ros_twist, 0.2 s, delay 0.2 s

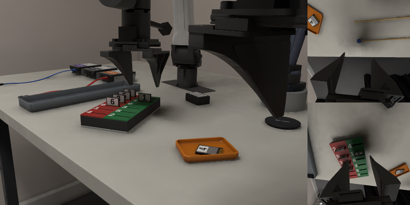R 315 -131 73, 4 5 -100, -60 80 1, 60. L 397 297 125, -1 -2 -100, 3 100 -2, 75. Camera 637 419 202, -51 -81 -27, -85 53 0

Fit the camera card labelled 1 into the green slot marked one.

right_twist: {linear: {x: -0.002, y: -0.001, z: 0.107}, angular: {x: 0.00, y: 0.00, z: 0.00}}
right_gripper: {position: 0.075}
left_twist: {linear: {x: 0.000, y: 0.000, z: 0.000}, angular: {x: 0.00, y: 0.00, z: 0.00}}
left_gripper: {position: 0.075}
